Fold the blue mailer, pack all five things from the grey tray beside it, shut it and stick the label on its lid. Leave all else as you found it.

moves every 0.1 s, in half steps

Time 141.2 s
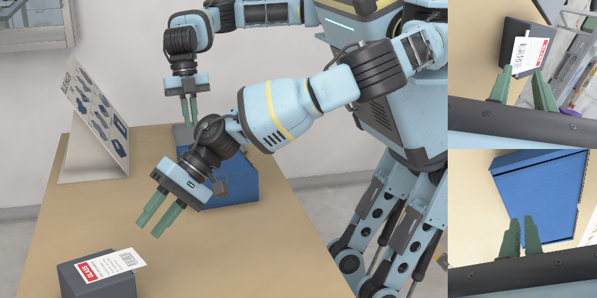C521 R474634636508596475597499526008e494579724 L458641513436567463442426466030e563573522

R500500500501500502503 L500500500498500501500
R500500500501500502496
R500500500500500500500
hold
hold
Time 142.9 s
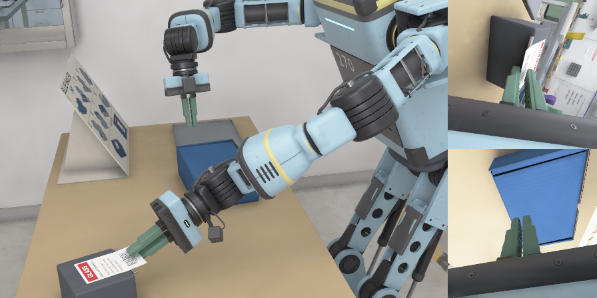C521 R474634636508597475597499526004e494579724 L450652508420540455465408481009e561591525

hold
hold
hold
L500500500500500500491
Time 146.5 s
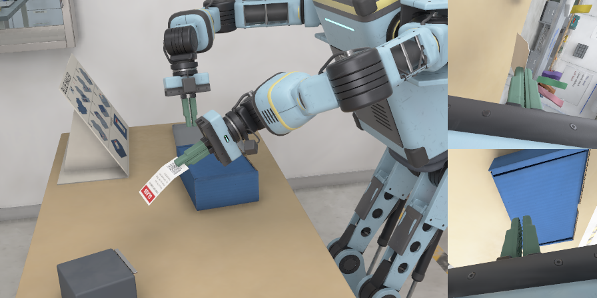C521 R474634636508597475597499526004e493579724 L470630566416541465462409484000e557578527

L537502606499506503500e452514542
L539504605500506500500e451516549
L539502605500506500500e450518554
L538504603498506501500e449520561
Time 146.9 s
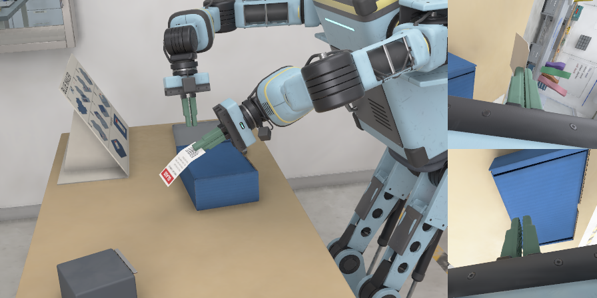C521 R474634636508597475597499526004e493578724 L479630589414540469462408486000e546581537

L538508603498506501500e450524569
L536504604501506502500e453524577
L538504603501506502500e456526580
L536506598498506501500e461528582
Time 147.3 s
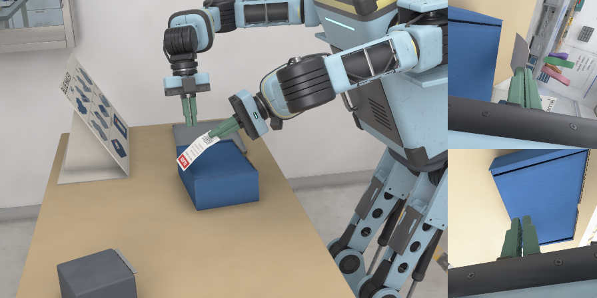C521 R474634636508597475597499526004e494579724 L486631609412540473462408488000e536586553

L532504588498506501500e468524577
L524502566e478518560
L517504543500502500500e487514539
L508500520
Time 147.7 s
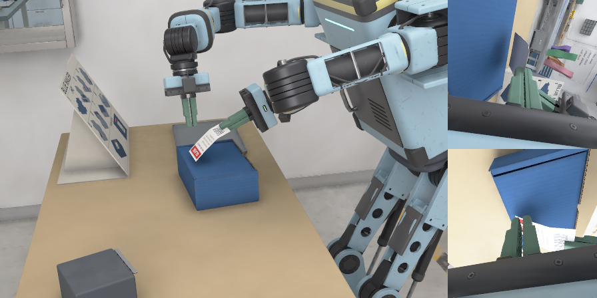C521 R474634636508597475597499526004e493579724 L492632626411539475462408490000e531591566

hold
L500500500
hold
R501502497 L500504500
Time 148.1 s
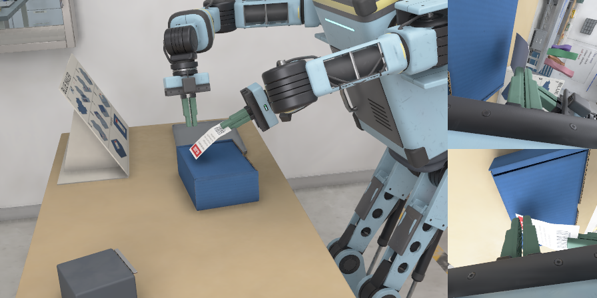C521 R474634636508597475597499526004e493579724 L493632627411539475462408490000e531591567

R504512483 L503512501
R507522467e497504469 L505524502
R510532453 L508530503
R510534449 L510530503
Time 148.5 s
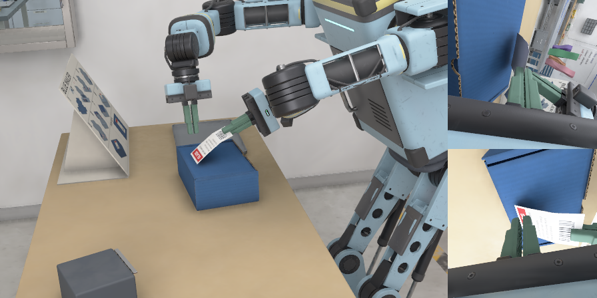C521 R475638630508597475597499526004e493580718 L494636628411539475462408490000e531594568

R512538453 L510528503
R507538458 L510530503
R505540474 L508530503
R501540491 L508530503
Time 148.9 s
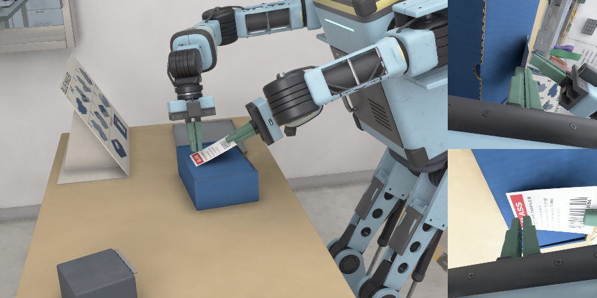C521 R477645621508597475597499526004e493585709 L495642628411539475462408490000e531598569

R500534500 L508526503e503510507
R501524502 L507522502e502506506
R500518500 L504512500
R500520500
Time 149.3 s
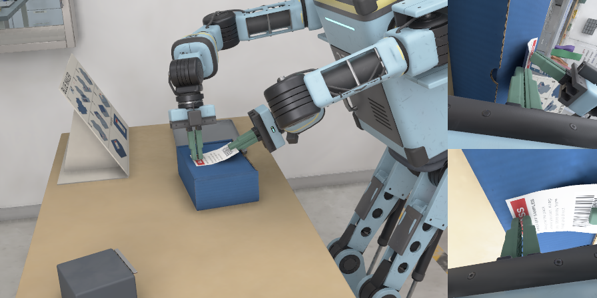C521 R477651621507596475597499526004e494587709 L497647629411539476462408490000e532600571

R501522502
hold
hold
L502498499500500500514
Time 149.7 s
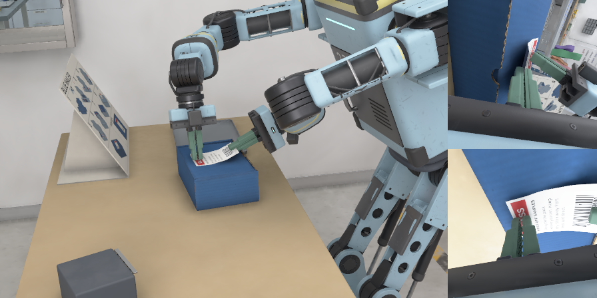C521 R477651621507596475597500526004e494587709 L497647629411539476462408490000e532600571

L502496499500500500510
hold
L500496500
L510492503
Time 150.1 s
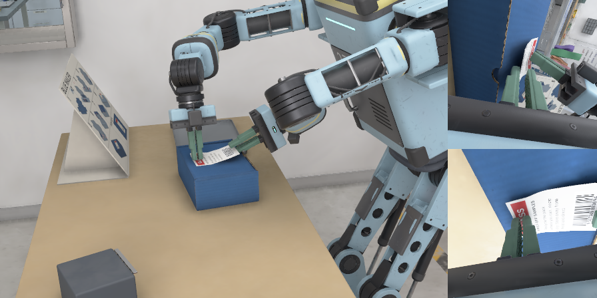C521 R477651621507596475597500526004e494587709 L498647629411539476463408490010e532600571

L525486503501500497500
L534482487503500490500
L533482463504500483500
L525486443505500479500
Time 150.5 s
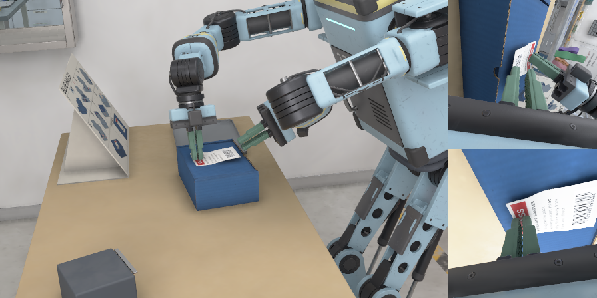C521 R477651621507596474597500526004e494587709 L504643626414545477457411488010e533599566

L520490430506500476500e525468415
L511492418506500476500e535462403
L504496412506500476500e549460395
L498498408506498478500e562458396
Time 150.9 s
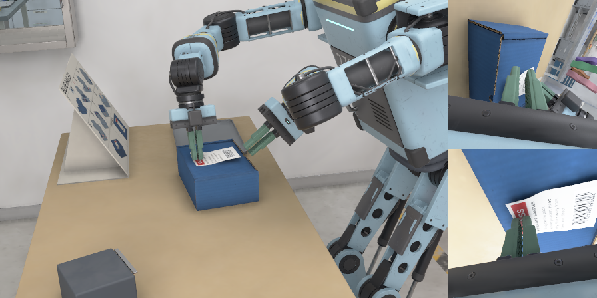C521 R477651621507596474597500526004e494588709 L508642609423560479442420485010e541592546

L496496407505498481500e573456401
L498498406505500481500e581458406
L498498413505500481500e582460419
L497498426506500483500
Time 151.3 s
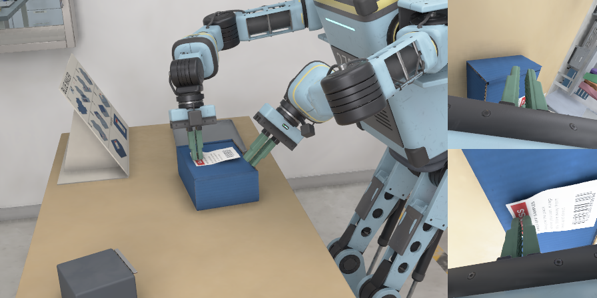C521 R477651621507596474597500526004e494588709 L507641592431570481432428482010e558583526

L496498441504500488500
L498500458503500490500
L498500473502500493500
hold
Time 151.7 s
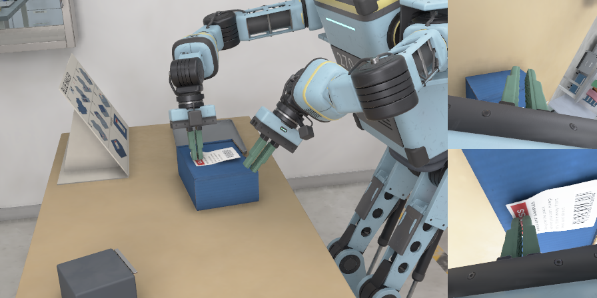C521 R477651621507596475597500526004e494587709 L507640580438576484426436480010e568580519

L496502495
hold
hold
hold
hold
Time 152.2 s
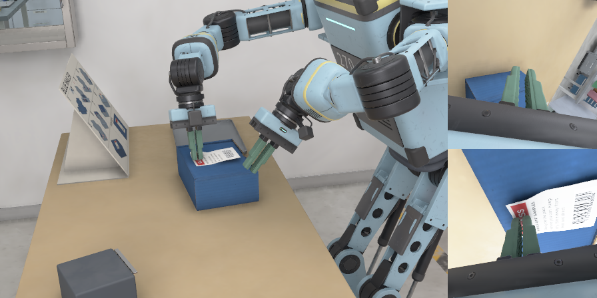C521 R477651621507596475597500526004e494587709 L507640580438577483426436480010e568580519

hold
L496502500
hold
L497502499
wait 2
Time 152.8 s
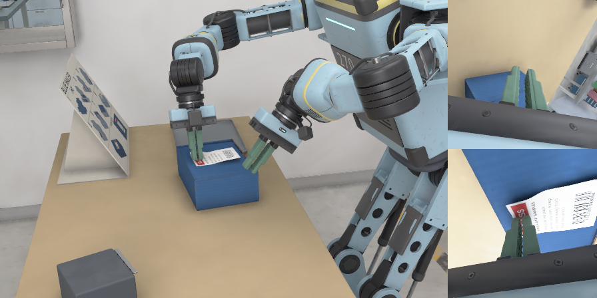C521 R477651621507596475597500526004e494587709 L507641580438577483426436480010e568580519

R501504502
R505488502
R526484507e497484514
R546490512
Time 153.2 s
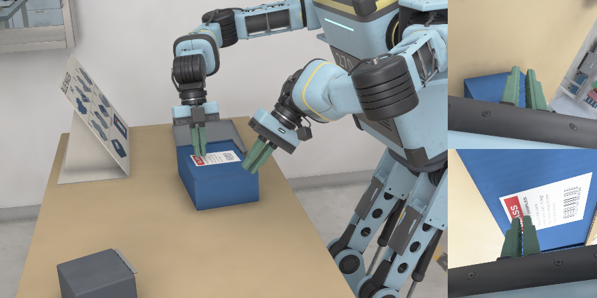C521 R479649621507597475597499526004e493586710 L506641579438577483426436480010e568580519

R539510511
R514522503
R500522500
R500512500
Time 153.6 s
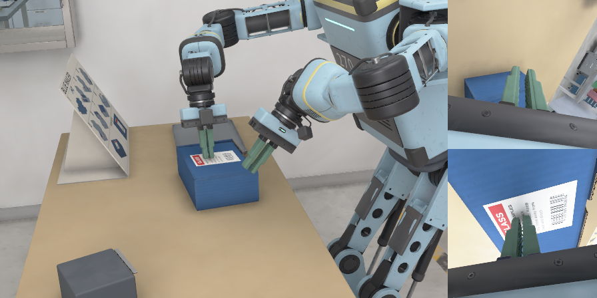C521 R484651623507597475597499526004e494587712 L507640580438577483426436480010e568580519

R500498500
R505486502
R526484507
R547492512
